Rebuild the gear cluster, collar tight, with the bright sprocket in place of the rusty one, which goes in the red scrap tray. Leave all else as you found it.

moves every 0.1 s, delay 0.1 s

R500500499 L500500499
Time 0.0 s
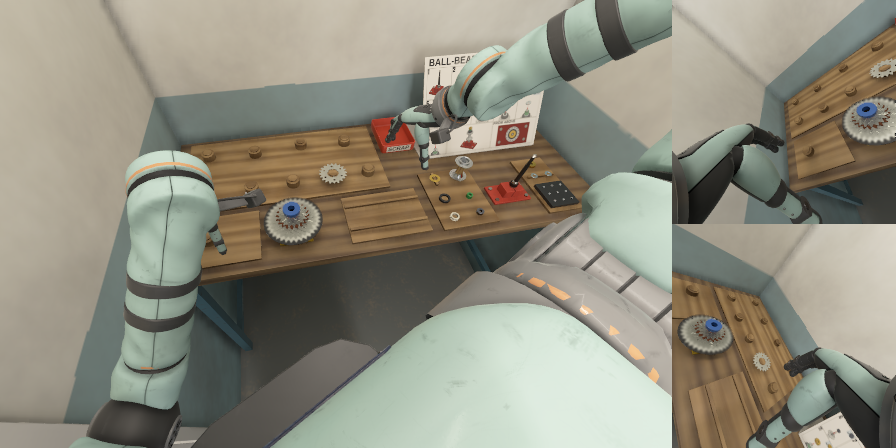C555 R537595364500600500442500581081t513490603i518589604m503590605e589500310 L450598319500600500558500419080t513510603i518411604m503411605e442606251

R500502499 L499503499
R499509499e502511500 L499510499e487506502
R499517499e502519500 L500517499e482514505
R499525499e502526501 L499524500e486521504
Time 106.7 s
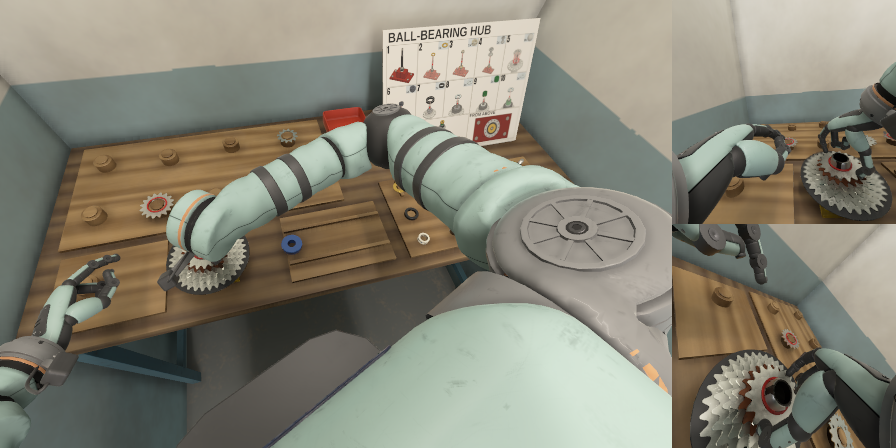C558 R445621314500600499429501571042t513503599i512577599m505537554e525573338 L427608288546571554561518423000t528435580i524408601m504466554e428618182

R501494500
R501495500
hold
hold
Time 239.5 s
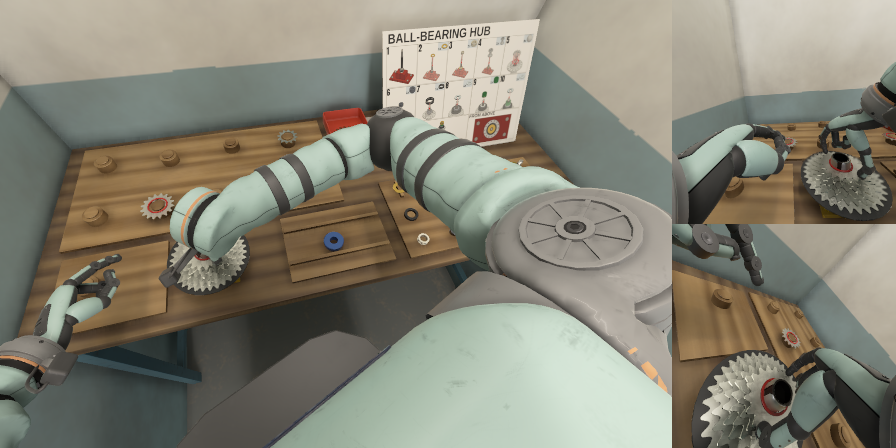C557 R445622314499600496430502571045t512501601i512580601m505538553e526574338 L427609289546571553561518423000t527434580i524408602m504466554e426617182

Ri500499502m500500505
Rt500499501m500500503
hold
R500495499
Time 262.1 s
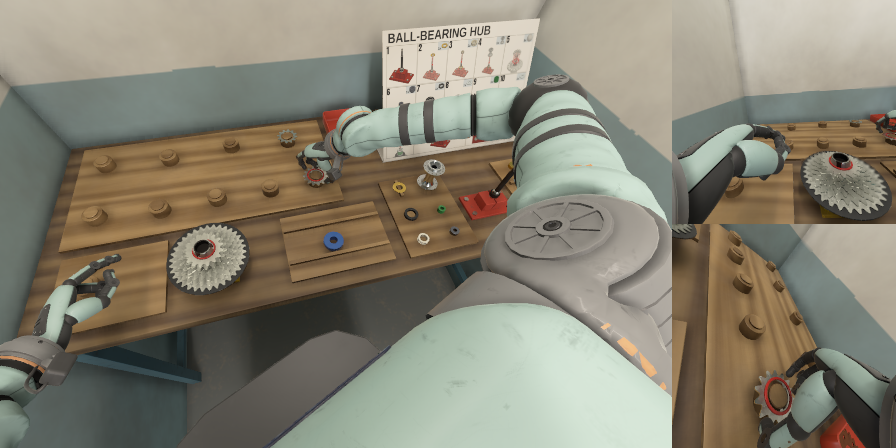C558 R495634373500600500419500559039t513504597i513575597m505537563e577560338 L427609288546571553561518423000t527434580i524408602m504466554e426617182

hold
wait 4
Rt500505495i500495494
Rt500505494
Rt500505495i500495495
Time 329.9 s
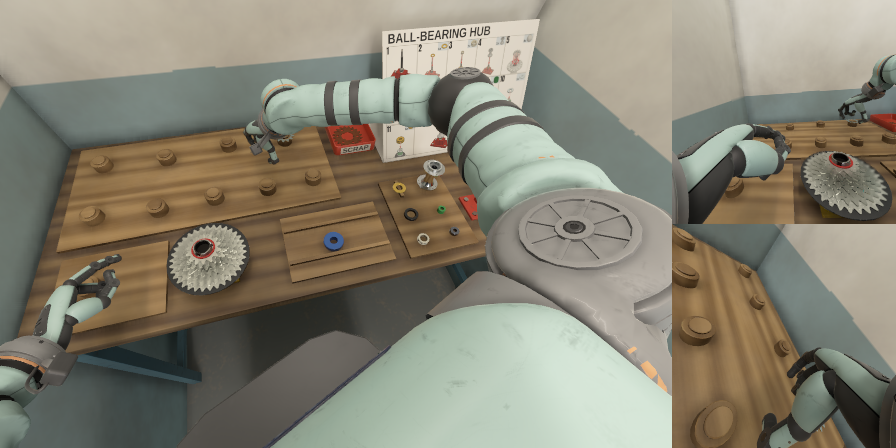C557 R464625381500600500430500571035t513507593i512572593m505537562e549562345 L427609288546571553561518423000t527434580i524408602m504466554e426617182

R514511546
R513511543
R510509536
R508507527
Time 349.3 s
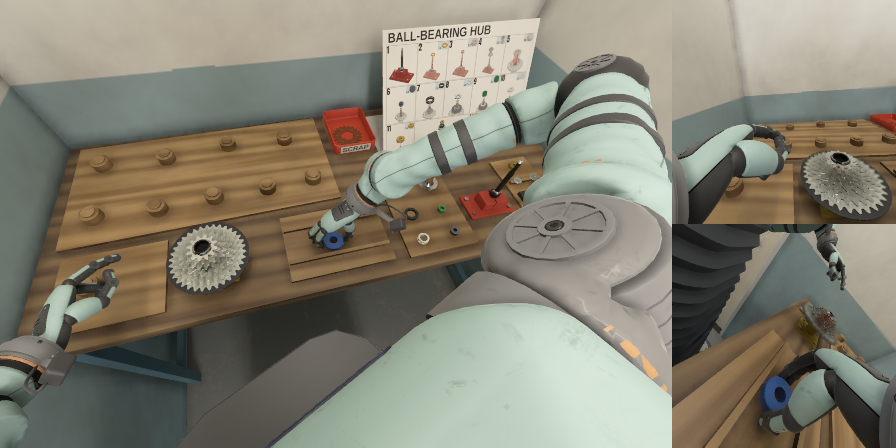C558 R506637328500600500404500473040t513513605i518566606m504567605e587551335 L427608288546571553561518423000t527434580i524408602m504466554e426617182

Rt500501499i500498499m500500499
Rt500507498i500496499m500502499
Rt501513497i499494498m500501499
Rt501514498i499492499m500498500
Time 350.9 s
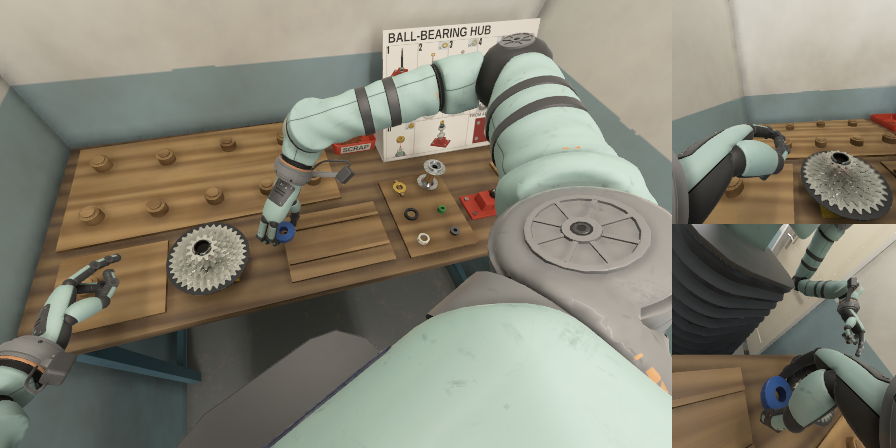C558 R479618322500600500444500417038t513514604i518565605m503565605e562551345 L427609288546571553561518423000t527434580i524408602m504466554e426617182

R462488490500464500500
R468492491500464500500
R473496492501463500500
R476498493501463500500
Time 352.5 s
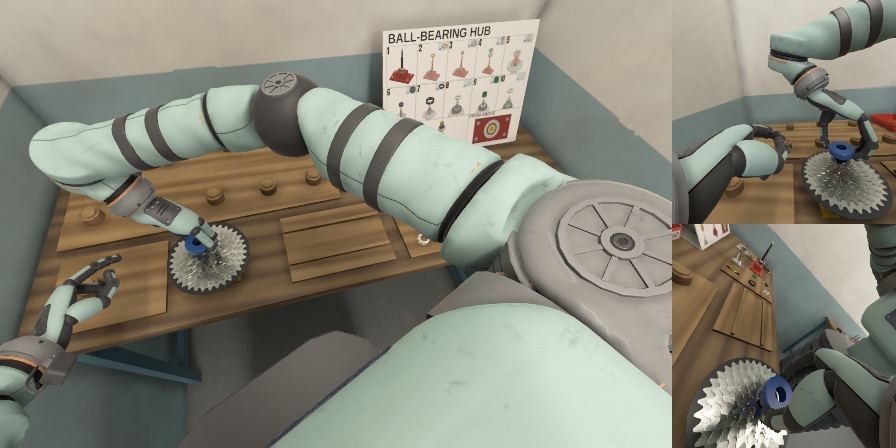C557 R445615314500600500594500467038t512514604i518565605m503565605e491554323 L427609288546571553561518423000t527434580i524408602m504466554e427617182

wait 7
R502500499
hold
hold
Rt502514498
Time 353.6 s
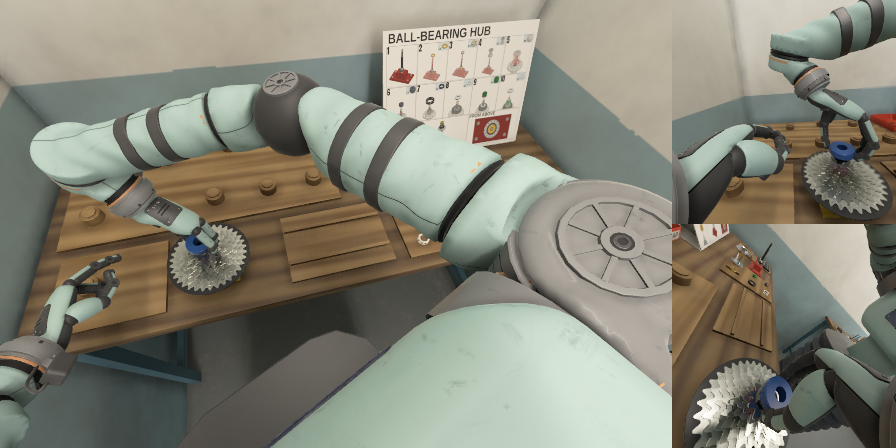C557 R445615314500600500594500466038t512514604i518565605m503565605e491554323 L427609288546571553561518423000t527434580i524408602m504466554e427617182

hold
R501502500
R501505501
R500505500
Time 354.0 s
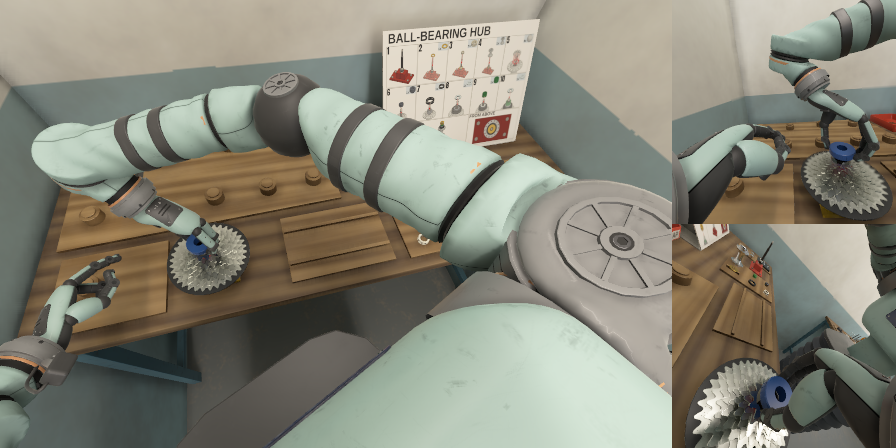C557 R445615314500600500594500466038t513514605i518565605m503565605e491554323 L427609288546571553561518423000t527434580i524408602m504466554e427617182

R500503500
R501502500
R501502499
hold
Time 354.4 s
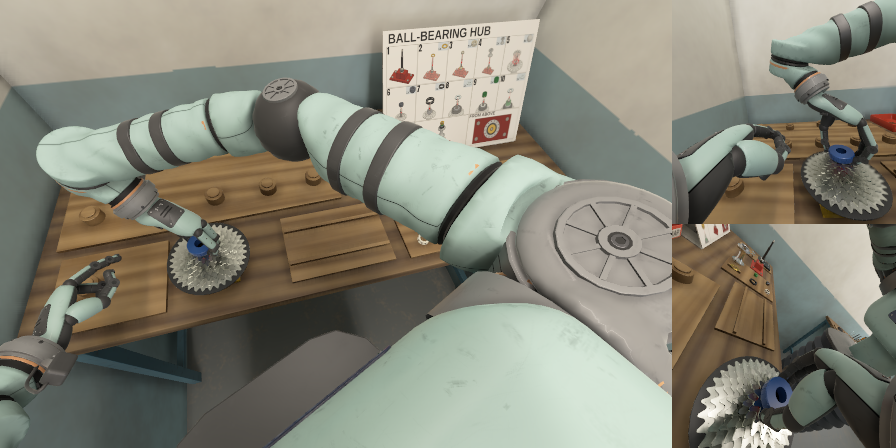C557 R445617314500600500594500466038t513514605i517565605m503565605e491555322 L427609288546571553561518423000t527434580i524408602m504466554e427617182

R501501499500501500500t500509498i500492499m500497499
R501500499500507500500
R501500499500517500500
R501500499500532501500m500497500
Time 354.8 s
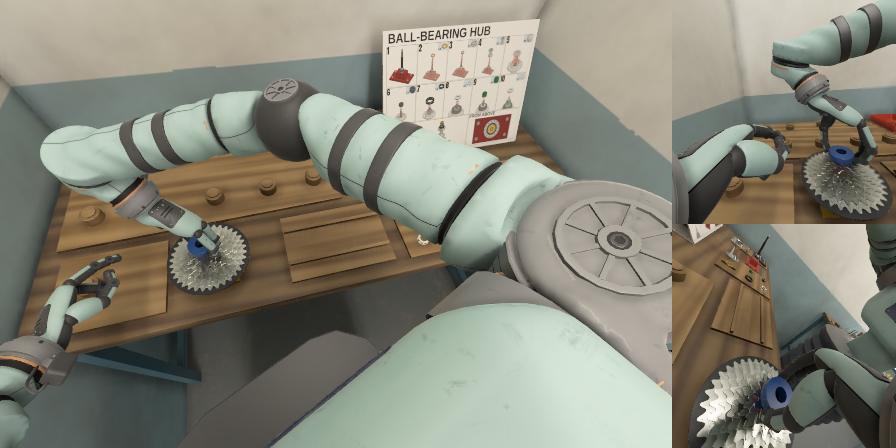C557 R445617314500600500591500459038t513514604i518564605m503565604e491556323 L427609288546571553561518423000t527434580i524408602m504466554e427617182

R502500499500545501500
R502500499500551500500
R501500499500552500500
R501500499500552501500t502512499m500497499
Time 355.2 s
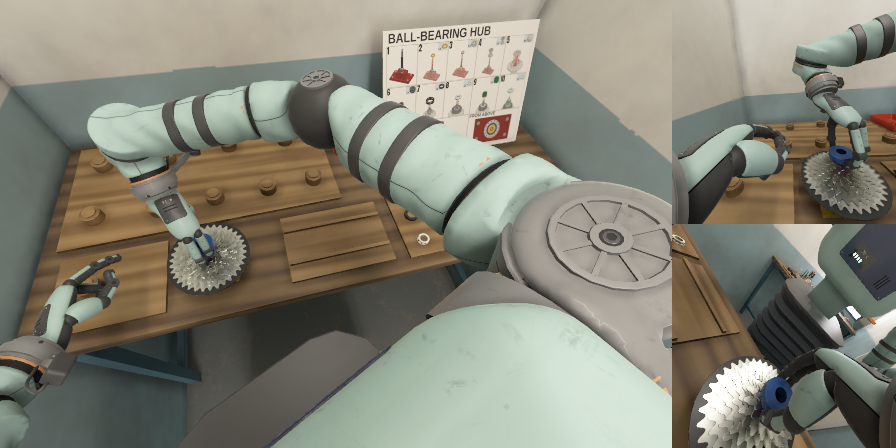C558 R445617314501600501535501406038t513514604i518564605m503565605e504558333 L427609288546571553561518423000t527434580i524408602m504466554e426617182

R501500500500552501500t502514498i499491499m500496499
R501500500499551501500
R501500499499551501500i499490498
R501500499500552501500e537487514
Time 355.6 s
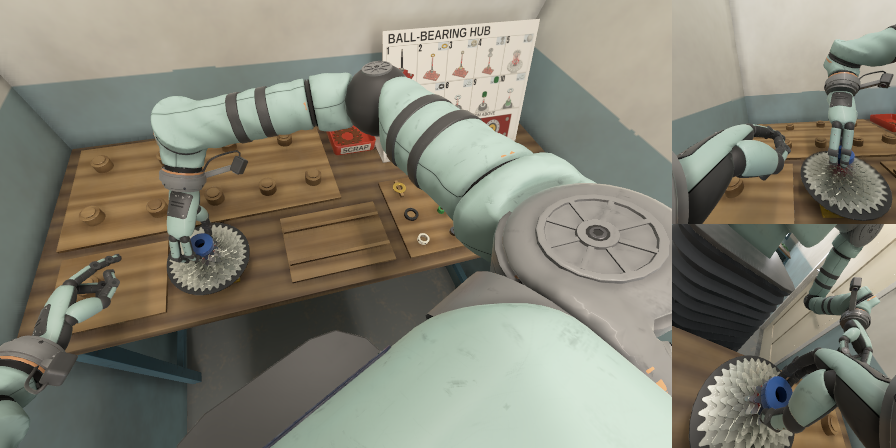C557 R445617314501600500467501405038t513514604i518565605m503565605e518559340 L427609288546571553561518423000t527434580i524408602m504466554e426617182

R501500500501552500500
R501500500500547500500
R501501499500543501500
R502501498500542500500e507497502
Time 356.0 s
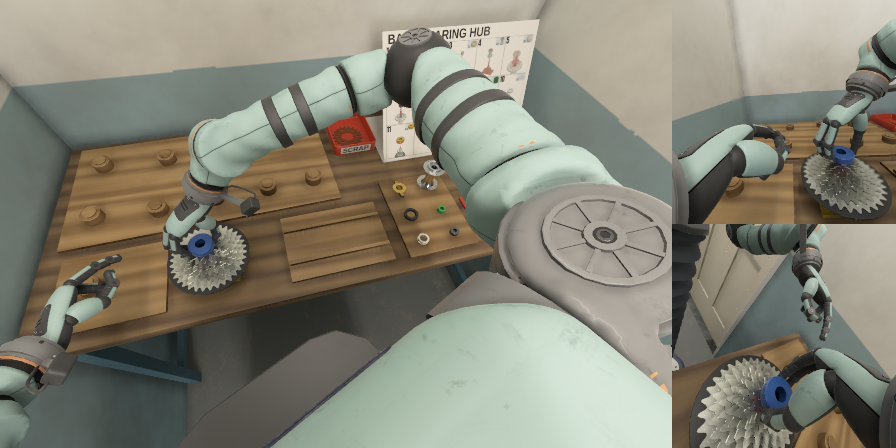C557 R445617314501600500412501453038t513515604i518565605m503565605e530551345 L427609289546571553561518423000t527434580i524408602m504466554e426617182

R502500499500544500500
R501500500501548501500
R500500500501551501500
R500500500501552501500
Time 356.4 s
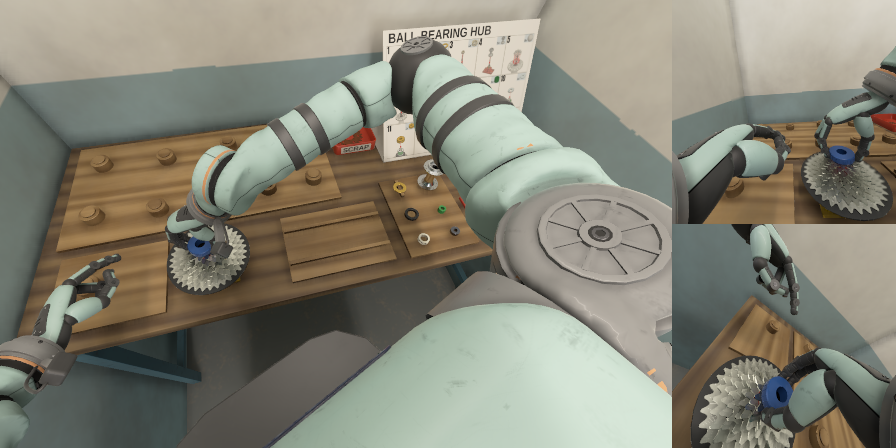C558 R445617313501600499402501521037t513515604i518565605m503566605e532553345 L427609288546571553561518423000t527434580i524408602m504466554e427617182

R500500500501552500500
R500500500502544500500
R501499500502524500500
Rt500510499i499490499
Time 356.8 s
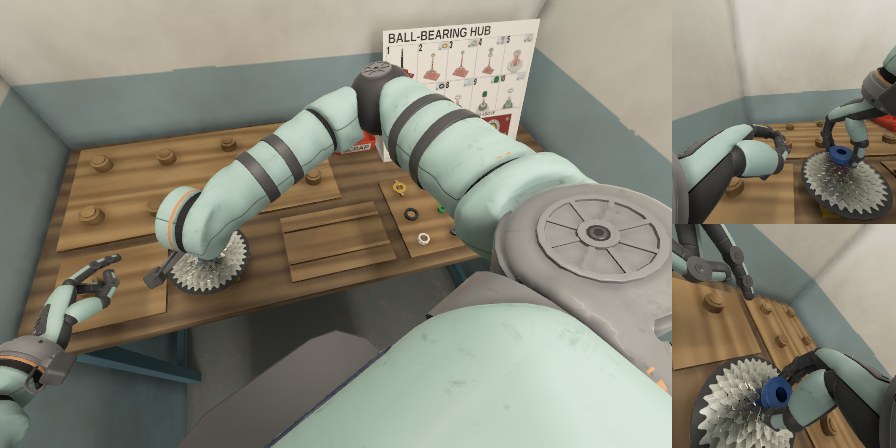C557 R445617313499600500437500578037t513515604i518565605m503565605e520559341 L427609288546571553561518423000t527434580i524408602m504466554e427617182

Rt500509499i499492499
Rt500510499i499491499
R502500500500498499500t500507499i500495499m500497499
R502500500500493499500t500501500i500499500m500499500
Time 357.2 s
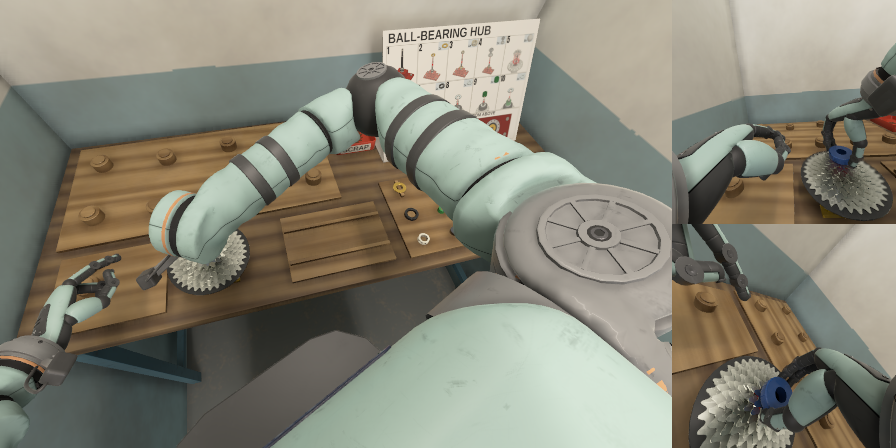C558 R445617313499600500439500579038t513514605i518565605m503565605e518560340 L427609288546571553561518423000t527434580i524408602m504466554e427617182

R502500501500482500500t500499500i500501500m500501500
R502500501500465500500t499499500i500502500m500502500
R502501500500452500500t499498500i500502500m500503500
R502501500500447500500t499498500i500502500m500504500e527484509
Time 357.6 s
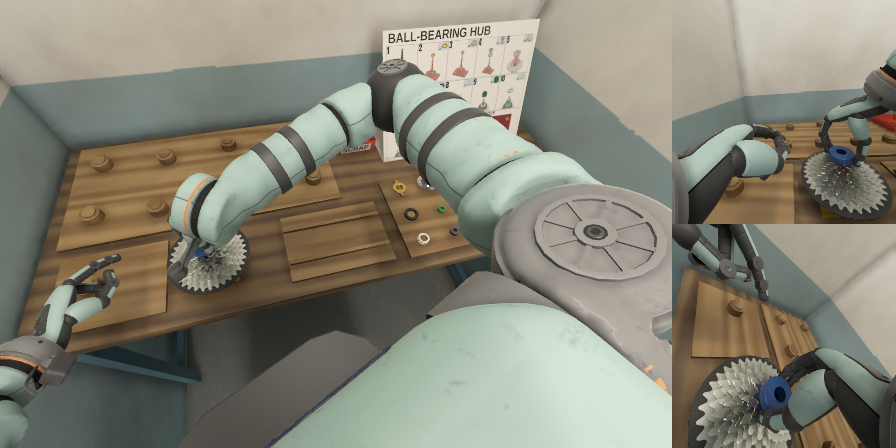C557 R445617314501600499414501551041t514513605i518567605m503567605e525559342 L427609288546571553561518423000t527434580i524408602m504466554e426617182

R501500500500447500500t500493500i500506500m500506500
R501499499500451500500t499494500i500506500
R500499500500455501500i500504500m500503500
R499499501500456501500e496504499
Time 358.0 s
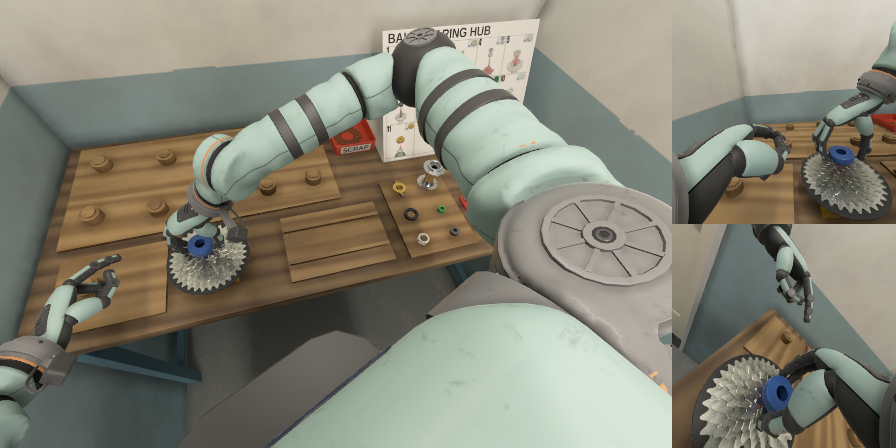C557 R446617313502600501403502477053t513507605i518573605m503572605e532551345 L427609288546571553561518423000t527434580i524408602m504466554e426617182

R499499501500455501500
R500500500499452500500
R500499499499449500500
R500499498499447500500
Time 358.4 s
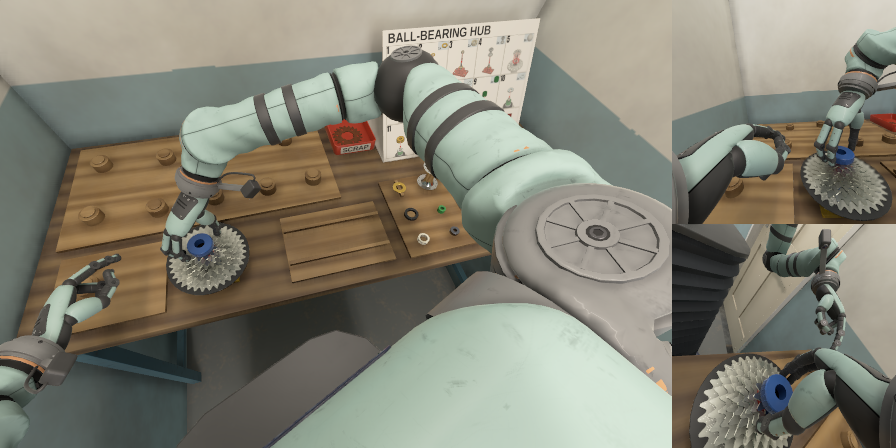C558 R445617314501600501441501419054t513506605i518573605m503573605e528556344 L427609288546571553561518423000t527434580i524408602m504466554e426617182

R500500498500447500500
R501500498500447500500
R501500498501447500500
R501500499501448500500
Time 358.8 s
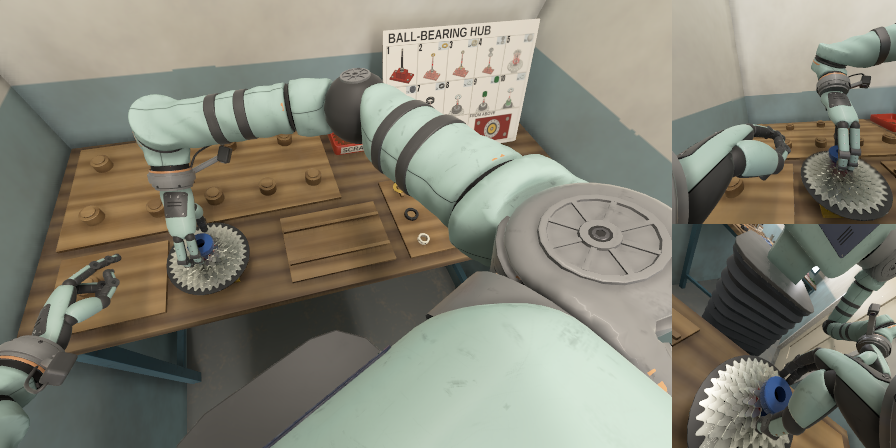C558 R445617314499600499518499402054t513506605i518573605m503573605e511560337 L427609288546571553561518423000t527434580i524408602m504466554e427617182

R500500499502448499500
R500500499502447499500
R501500500502448500500e474489479
R501500500502462500500
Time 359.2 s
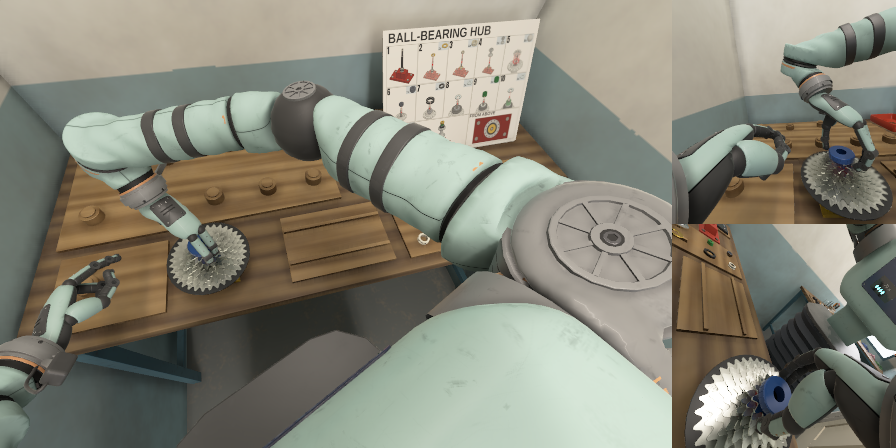C558 R445617313500600499583499444054t513506605i518573605m503573605e495558326 L427609288546571553561518423000t527434580i524408602m504466554e427617182

R501499500501483500500
R501500500501496500500
hold
hold
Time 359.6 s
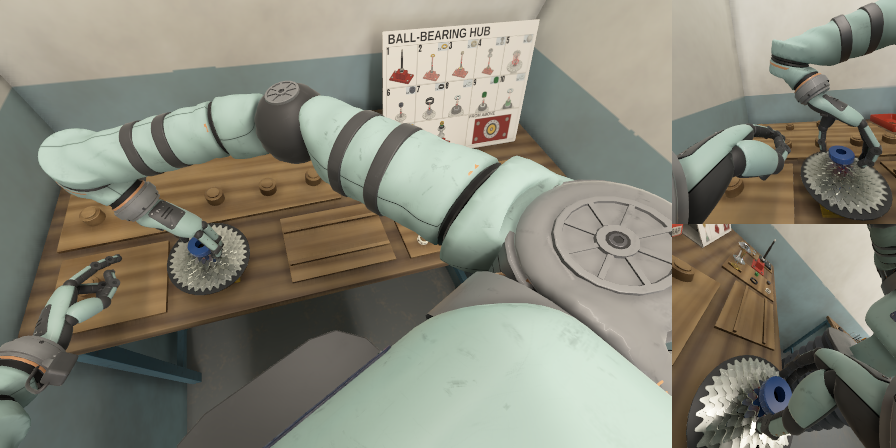C557 R445617314500600500594500467054t513506605i518573605m503573605e491556322 L427609288546571553561518423000t527434580i524408602m504466554e427617182

R501500499500504500500t500506500i500494500m500494501
R501500499500510500500t500511500i500489500m500488501
R501500500500523500500t500511500i500488500m500488500
R501500500500540500500t500510500i500490500m500494500
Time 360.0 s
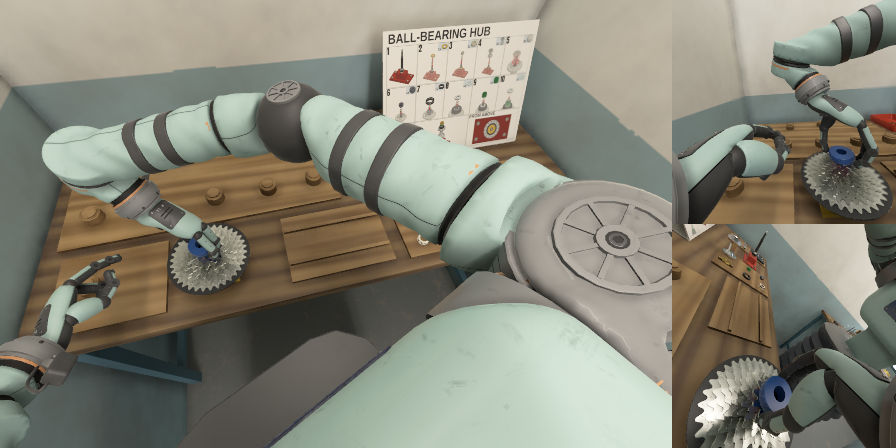C557 R445617314500600500590500456041t513512605i518566606m503565606e492556323 L427609289546571553561518423000t527434580i524408602m504466554e427617182

R502500500500550500500t501500499i500499499m500499499
R502500500500552500500t502505499i499496499m500497499
R501500500500553500500t502511498i499493498m501496498e538502527
R500500500500553501500t502514498i499491499m501495499
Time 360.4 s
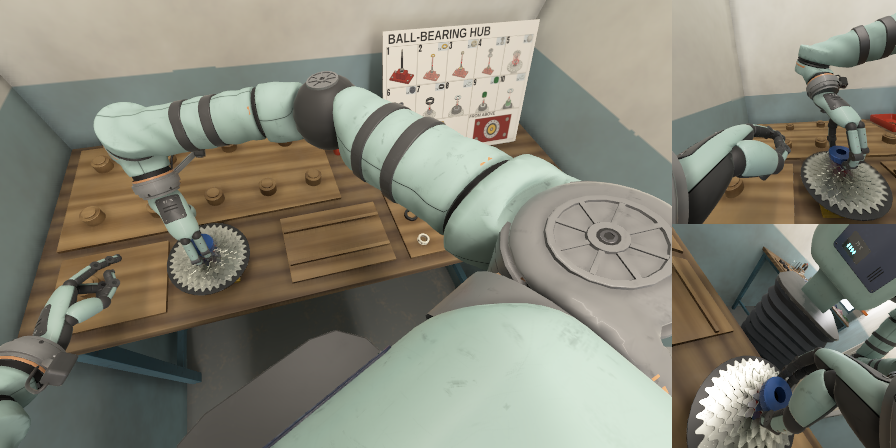C557 R445617314501600501537500407039t512513604i518565605m503564606e502558331 L427609288546571553561518423000t527434580i524408602m504466554e427617182

R501500500500553501500t502514498i499490499m500493499
R501500500500553501500
R501500500500553501500i499490498e540490516
R501500500500553501500t501513498
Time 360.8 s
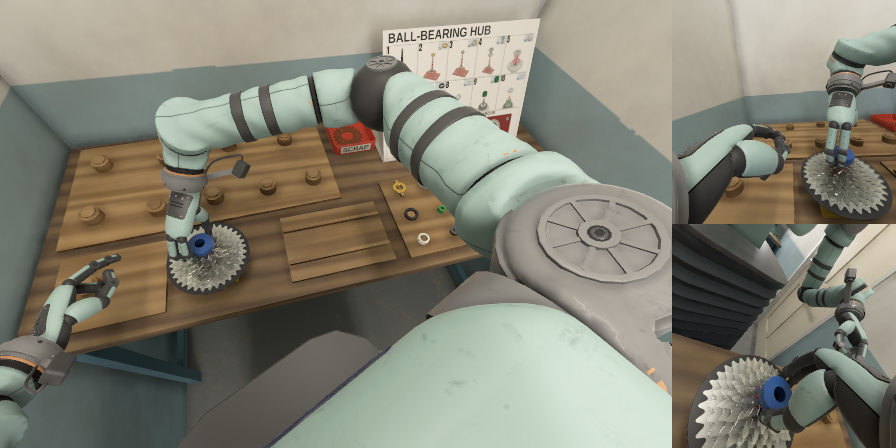C558 R445617314501600501449501414037t513514604i518564606m503563606e524556343 L427609288546571553561518423000t527434580i524408602m504466554e426617182

R501500501500549501500
R501500500499545501500
R502500499499542501500
R502500499500541500500e507503501
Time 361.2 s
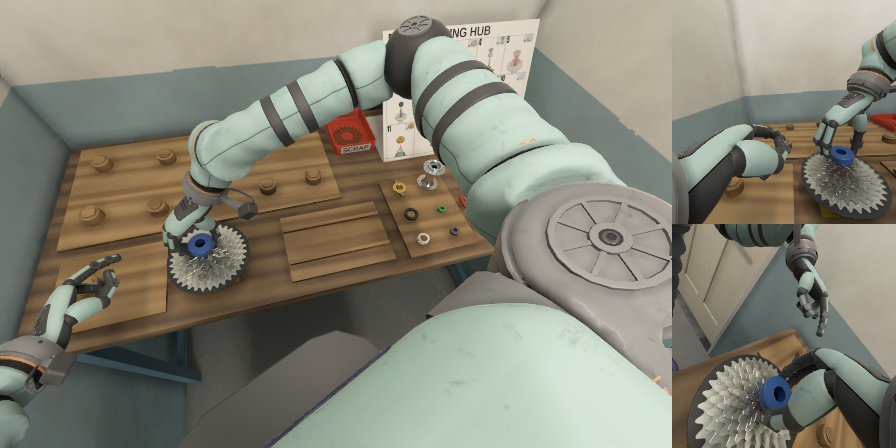C557 R445617314501600500408501460037t513514605i518564605m503563606e529548345 L427609288546571553561518423000t527434580i524408602m504466554e426617182

R502500499500542500500
R502500500501547501500
R501500500501551501500
R501500499501553501500
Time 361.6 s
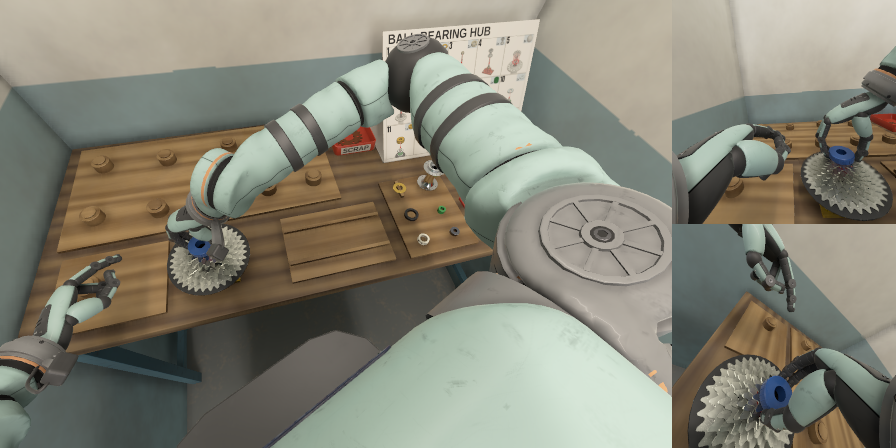C557 R445617314501600499406501535037t513514604i518564605m503563606e528555344 L427609288546571553561518423000t527434580i524408602m504466554e427617182

R501500499501553501500
R501499499501539501500
R501499499502517500500
hold
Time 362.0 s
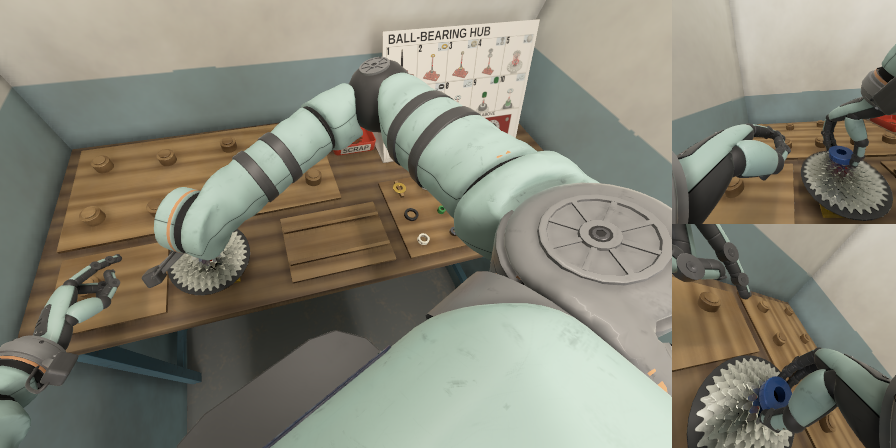C557 R445617314500600500438500579037t513514605i518564605m503563606e519558341 L427609288546571553561518423000t527434580i524408602m504466554e427617182

hold
R501500499500499500500t500512498m501494498
R501500499500494500500t500506499i500495499m501497499
R502499500500486500500t500499500i500501500m500500501e511497505
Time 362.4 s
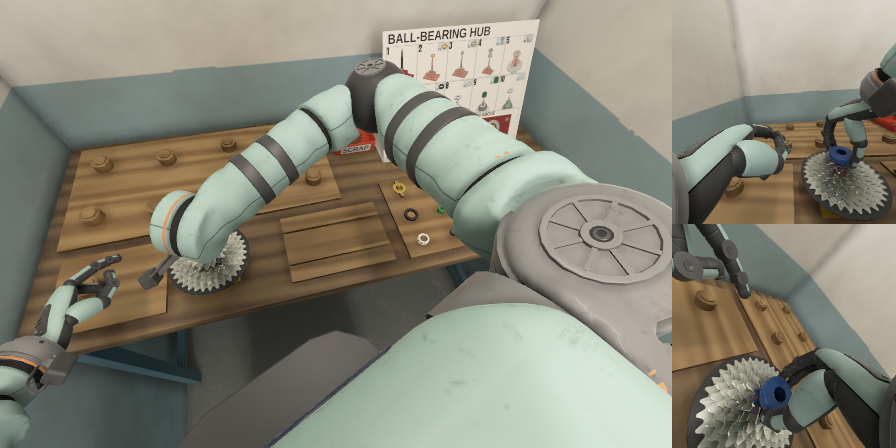C557 R445618314500600500438500578037t513514604i518564605m503563606e517558340 L427609288546571553561518423000t527434580i524408602m504466554e427617182

R502500499500471500500m500501500
R501500499500456500500t500499500i500502500m500502500
R501500499499448500500t499498500i500502500m500502499
R502500499499447500500t499497500i500503500m500503500e520479507
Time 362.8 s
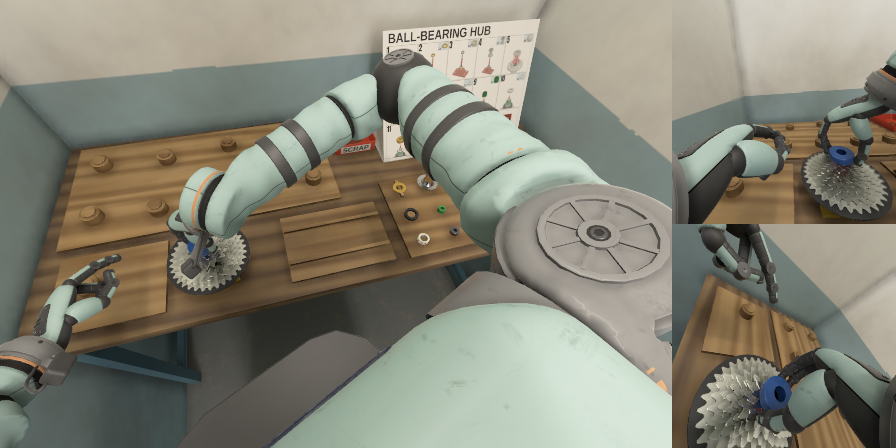C558 R445617314501600500407501538041t513512605i518567605m503565606e526557343 L427609288546571553561518423000t527434580i524408602m504466554e426617182

R501500499500452500500t499493500i500507500m500509499
R500500500499457500500t500495500i500507500m501509499
R500499501499459500500i500504500e497494500
R499499501500459501500i499500500m501501500
